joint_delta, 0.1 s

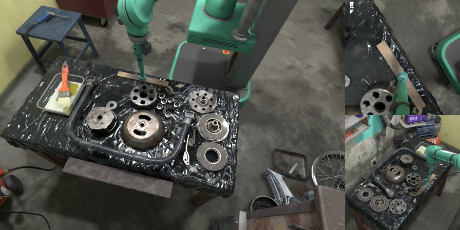R joints -61 1 69 53 -161 -67 -78, 323 483 9, 0 1 -100, -38 -93 -1, 0. Torso joints 286. Camera 112 1009 666, 6 -50 -86, -97 -22 6

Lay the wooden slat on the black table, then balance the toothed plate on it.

R501497492502503489503500
